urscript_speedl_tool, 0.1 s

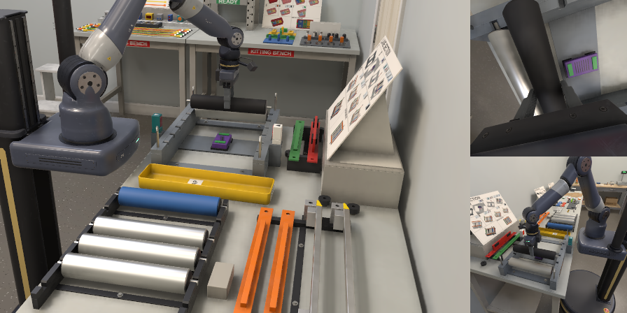R -6 544 1635, 0 100 -1, -17 -1 -99, 49. Base. Camera 666, 1 42 91, 100 -3 0

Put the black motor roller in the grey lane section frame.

speedl(in_tool([0.000, -0.002, 0.028, 0.00, 0.00, 0.00]), a=5)
rq_move(163)
set_base([0.000, 0.000, 0.00])
